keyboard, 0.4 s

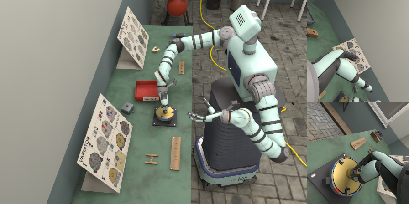R 34 1215 1087, 0 100 1, 5 1 -100, 8, tips 13 23 104, 13 50 105, 6 38 53. L 172 943 856, -69 -15 71, 72 -26 65, 81, tips 13 10 103, 18 -89 104, 3 -89 105. Base. Camera 1290, -2 73 69, 100 3 0

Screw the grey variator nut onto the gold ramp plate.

R> d2 e45 x8
